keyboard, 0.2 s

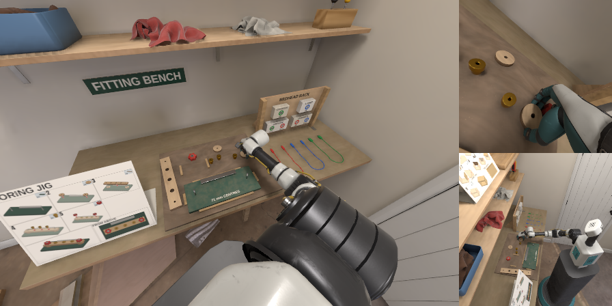R 91 672 637, 0 100 0, -33 0 94, 47, tips 15 14 124, 24 76 126, 6 76 125, -10 41 65, -21 39 58. Base. Head -42 46. Camera 699, 0 73 69, 100 0 0

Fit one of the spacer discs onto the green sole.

> r2 x16 thumb 1 11 -5 index -1 -8 -2 middle 0 -7 -3 ring 0 0 -1 little 1 0 -1
